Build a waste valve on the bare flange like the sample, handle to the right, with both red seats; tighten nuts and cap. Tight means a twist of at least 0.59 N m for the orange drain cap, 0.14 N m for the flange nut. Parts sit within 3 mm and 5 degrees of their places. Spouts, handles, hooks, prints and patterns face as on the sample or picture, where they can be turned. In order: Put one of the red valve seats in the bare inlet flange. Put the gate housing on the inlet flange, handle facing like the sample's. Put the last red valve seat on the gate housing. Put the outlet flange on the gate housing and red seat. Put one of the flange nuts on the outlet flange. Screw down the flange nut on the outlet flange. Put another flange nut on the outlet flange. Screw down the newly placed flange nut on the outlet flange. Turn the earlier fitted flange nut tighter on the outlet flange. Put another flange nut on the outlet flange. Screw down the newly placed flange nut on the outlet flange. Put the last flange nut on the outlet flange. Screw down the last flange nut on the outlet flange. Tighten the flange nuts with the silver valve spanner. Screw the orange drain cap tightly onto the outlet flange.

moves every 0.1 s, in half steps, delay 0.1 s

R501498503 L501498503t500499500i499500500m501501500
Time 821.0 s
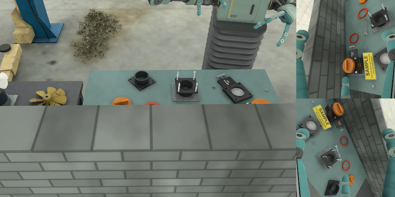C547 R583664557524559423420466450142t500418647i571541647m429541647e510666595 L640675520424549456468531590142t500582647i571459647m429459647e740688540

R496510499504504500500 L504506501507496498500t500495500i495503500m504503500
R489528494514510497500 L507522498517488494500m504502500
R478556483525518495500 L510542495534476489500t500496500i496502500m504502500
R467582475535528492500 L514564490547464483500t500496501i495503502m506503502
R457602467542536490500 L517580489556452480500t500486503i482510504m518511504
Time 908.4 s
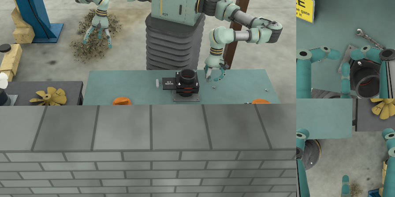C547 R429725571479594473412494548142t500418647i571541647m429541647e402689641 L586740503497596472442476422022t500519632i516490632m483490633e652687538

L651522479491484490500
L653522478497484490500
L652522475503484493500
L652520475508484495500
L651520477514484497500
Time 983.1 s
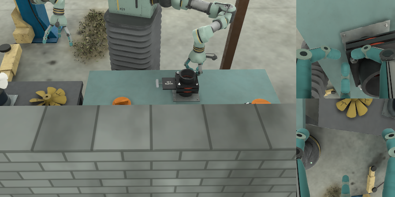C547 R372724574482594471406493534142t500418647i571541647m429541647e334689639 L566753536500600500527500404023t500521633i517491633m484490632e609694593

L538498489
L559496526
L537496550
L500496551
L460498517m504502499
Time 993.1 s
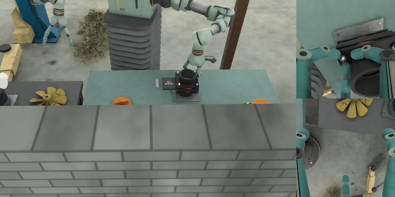C547 R372725574483594471406493534142t500418647i571541647m429541647e334689639 L566753532500600501526501403023t500520633i517490633m484489633e607696589

L539496549
L503498550m505501499
L463500518m508502498
L441500480m503501499
L464498454
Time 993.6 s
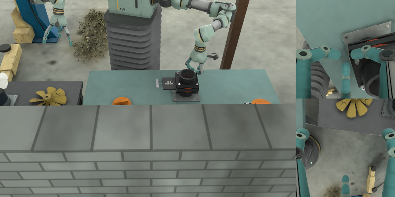C547 R372724575482594471406493535142t500418647i571541647m429541647e334689639 L568752538500600500526500403023t500519633i517490633m483491633e610693595

L493498455m499499500
L536496488
L557496525
L539496549
L502498552m504502499
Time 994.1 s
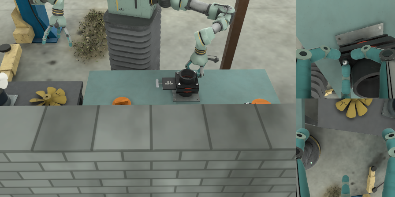C547 R371725574483594471406493535142t500418647i571541647m429541647e334689639 L570752534500600500526500403027t500520633i517490633m477489634e609695592

L463500518m507502498
L444500479m503501499e471522446
L464498454m501500500
L493498455
L536496488
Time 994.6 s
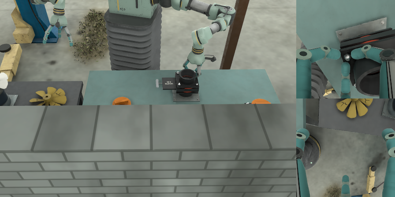C547 R372725574482594471406493534142t500418647i571541647m429541647e334689639 L565753533500600500526500403023t500520633i517490633m484490633e608695590

L556496527
L536496552
L502498552m505499498
L464500523m509498497
L444496490m507497497
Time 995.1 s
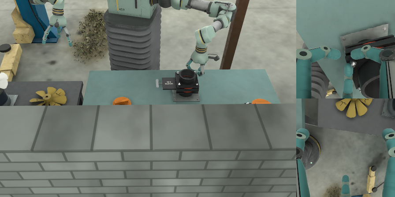C547 R371725574482594471406493535142t500418647i571541647m429541647e334689639 L569753537500600500526500403024t500520633i517490633m480492634e610692595

L461496473m502498499
L482498474499502502500m500498500
L489498483
hold
hold
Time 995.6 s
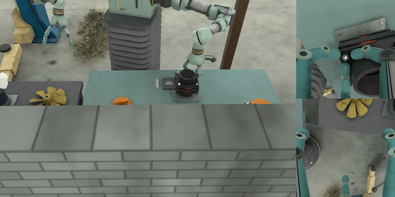C547 R371725574483594471406493535142t500418647i571541647m429541647e334689639 L565753533500600500526500404023t500520633i517490633m483490632e608695590

hold
hold
L503498503
hold
L497494501t500504500i504498500m496498501
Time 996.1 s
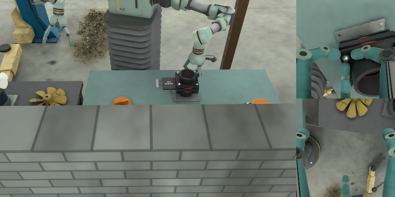C547 R372725574482594471406493535142t500418647i571541647m429541647e334689639 L566753533500600500526500403023t500520633i517490633m483490632e608695590

L497474501t500511500i510494500m490495501
L498450499m491495500
L497426486496504499500t500507500
L494414466494510498500
L488430429489522496500
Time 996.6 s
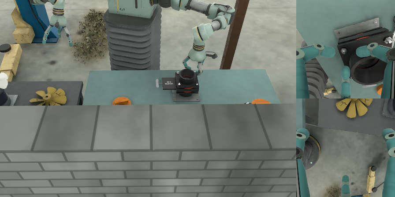C547 R372725574482594471406493535142t500418647i571541647m429541647e334689639 L565744532500600499525499403045t500531633i526485633m474485633e608694589

L481458395488530493500
L480482371489536494500
L479496362495538496500
L480518369503536499500
L482546382508534501500
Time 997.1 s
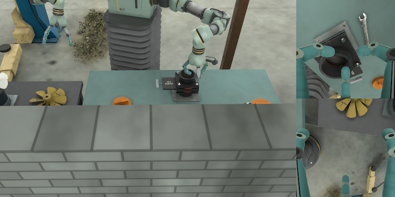C547 R371725574482594471406493535142t500418647i571541647m429541647e334689639 L562738508502600493502493400046t500531633i527484633m474485632e597694574

L485582407511526500500
L491608433510520502500
L494624459506512500500
L497626480
L498606493500502500500
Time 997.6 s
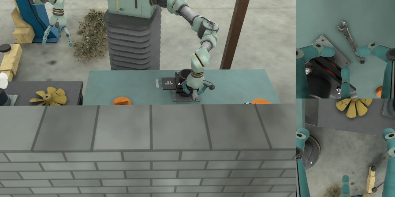C547 R371725574483594471406493535142t500418647i571541647m429541647e334689639 L560757491500600500486500401046t500531633i527484633m474485632e580699559

L500578500
L501544503
hold
hold
hold
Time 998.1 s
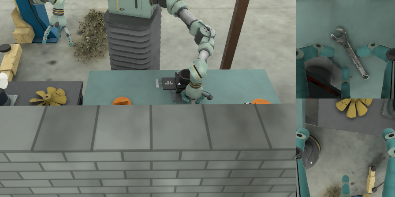C547 R372725574483594471406493535142t500418647i571541647m429541647e334689639 L560771490500600500486500401046t500531633i527484633m474485632e577707559

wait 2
L503506503500492500500
L504516506500486500500
L504532506500484500500
L503542503
L501534498
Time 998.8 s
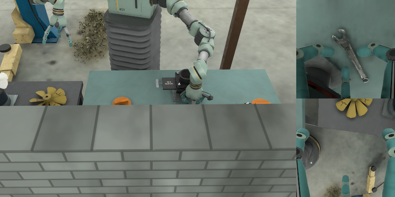C547 R371725574483594471406493535142t500418647i571541647m429541647e334689639 L560773490500600500491500400046t500531633i527484633m474485632e577709559

L500518494
L497504484
L497498480
L496496477
L497496480
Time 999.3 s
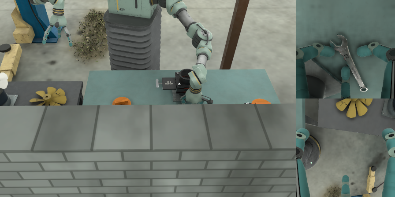C547 R372725574483594471406493535142t500418647i571541647m429541647e334689639 L560778488500600500493500400046t500531633i527484633m474485632e573711557

L496496488
hold
hold
hold
L499470502498494499500t500497500i496502500m503502500
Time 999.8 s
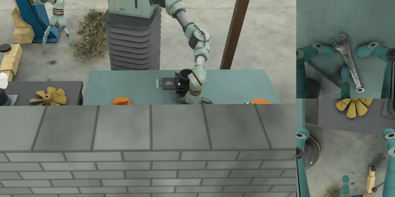C547 R371725574483594471406493535142t500418647i571541647m429541647e334689639 L560778485500600500493500400046t500531633i527484633m474485632e569711555

L499442502498486499500t500496500i496503500m504503500
L493420502500458500500i496503500
L487414506500428500500t500497499i498501499m502501499
L485416507500406500500t500492496i491505495m508504495
L483420506500396500500t500498499i497501499m503501499
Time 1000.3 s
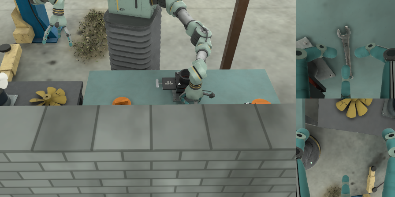C547 R371725574483594471406493535142t500418647i571541647m429541647e334689639 L558766485500600500521500402036t500526632i522487632m478487632e572706555

L481434506500392500500t500495498i492504496m507504497e495466492
L482448504500390500500t500501501i500500501m499500501
L483466506500390500500t500502502i504498503m497498503
L483480506500390500500e488492491
L481488506500390500500t500501501e486494491
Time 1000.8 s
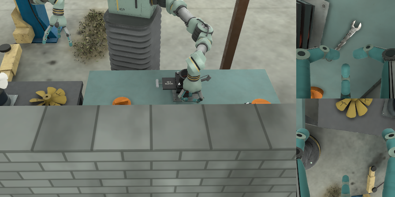C547 R371725574483594471406493535142t500418647i571541647m429541647e334689639 L555754485501600500584499446030t500524632i519489632m481489632e572700554

L482492504500390500500e486490491
L482492504500392500500
L483494506500392500500
L483492506500392500500e486504493
L483494506500390500500e488498493
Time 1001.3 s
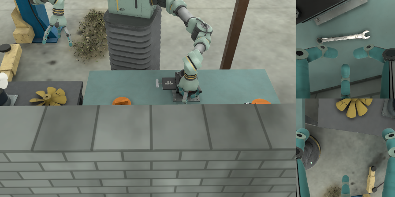C547 R371725574483594471406493535142t500418647i571541647m429541647e334689639 L551753486501600500598499522033t500524632i521488633m479488633e571699553

L483494505500390500500e486498493
L483494505500390500500e486500493
L481496506500390500500e486500493
L483506505500396500500e487506495
L488546504500420500500
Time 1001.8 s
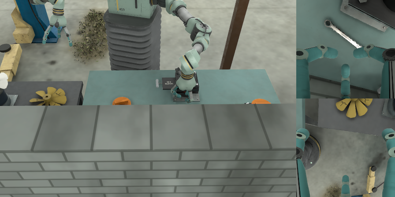C547 R371725574483594471406493535142t500418647i571541647m429541647e334689639 L547753486501600501552499585033t500524632i521488633m479488633e570699553

L492590504499450502500
L496606505
L499590504
L501554503
hold
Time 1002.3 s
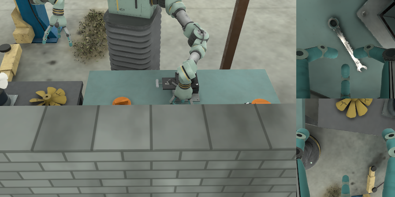C547 R371725574483594471406493535142t500418647i571541647m429541647e334689639 L545769486500600501525499597033t500524632i521488633m479488633e568708553

hold
hold
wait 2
L499514504
L498530506499500497500
L498540506
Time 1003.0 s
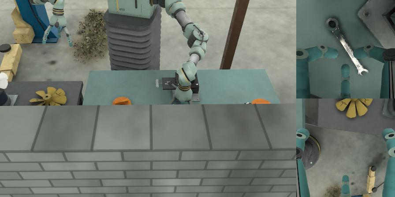C547 R371725574483594471406493535142t500418647i571541647m429541647e334689639 L546772486500600501525499597033t500524632i521488633m479488633e568710554

L500538504
L501524503
hold
hold
hold
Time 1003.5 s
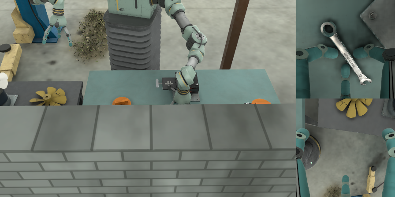C547 R371725574483594471406493535142t500418647i571541647m429541647e334689639 L545779487501600500525500597032t500524632i521488632m479488633e566714554

hold
Lt500494500i496502500m504503500
hold
Lt500495500i496502500m504503500
Lt500497500i496502500m504502500
L500500504t500497500i496502500m504502500
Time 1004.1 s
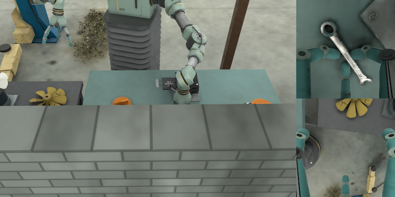C547 R371725574483594471406493535142t500418647i571541647m429541647e334689639 L545779487501600500525500597023t500519632i517490632m483490632e566714554

Lt500500501i496502500m504502500
Lt500502500i496502500m504503500
L501502503i496503500m504503500
Li496503500m504503500
Li496503500m504503500
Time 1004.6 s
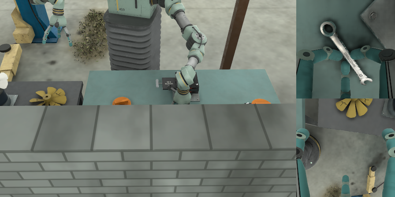C547 R371725574483594471406493535142t500418647i571541647m429541647e334689639 L545779487501600500525500597016t500519632i512493632m487493633e566714554

Li496503500m504503500
L500500504i496503500m504503500
Li496503500m505503500
Li496503500m505503500
L503502503t500498499i499501499m501501499
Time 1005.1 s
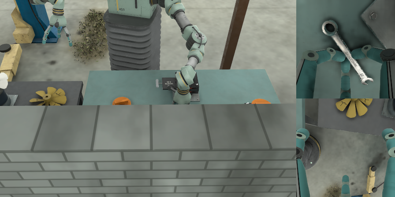C547 R371725574483594471406493535142t500418647i571541647m429541647e334689639 L545778487501600500525500597010t500521633i508495633m492495633e566714554

Lt500495498i497502497m503502497
Lt500494498i495503496m504503496
hold
L501500503i496503497
hold
L501500503
hold
hold
L501498503
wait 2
L501496503
hold
L501494503
L501494503
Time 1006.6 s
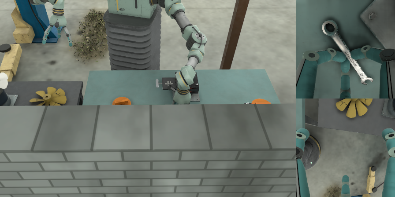C547 R371725574483594471406493535142t500418647i571541647m429541647e334689639 L545778487501600500525499597008t500519633i507496632m493495633e566714554

L501490503
L501484503
L501478503
L501474503
L500472504
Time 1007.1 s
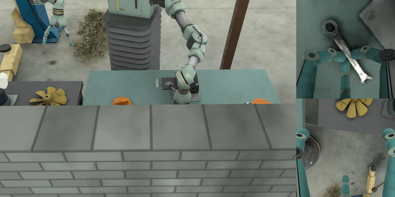C547 R371725574483594471406493535142t500418647i571541647m429541647e334689639 L545777487501600500525500597008t500519633i507496632m493495633e567713554

L500478504
hold
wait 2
L499496502
hold
L499482502
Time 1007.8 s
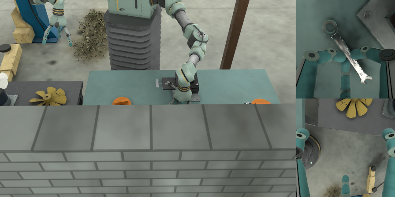C547 R371725574483594471406493535142t500418647i571541647m429541647e334689639 L545773487501600500525500597008t500519633i507496632m493495633e568711554

L499460504
L500428504
L500398506
L502378518500504500500
L502372541500512500500
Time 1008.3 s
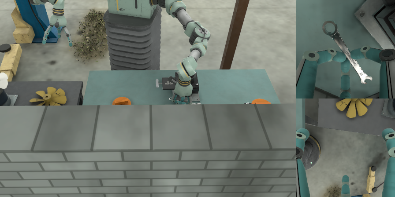C547 R371725574483594471406493535142t500418647i571541647m429541647e334689639 L545761487501600500525500597008t500519633i507496632m493495633e570706554

L503384572501522498500
L506404598501532496500
L507430620504538495500
L509456631504542495500
L506478639506546496500
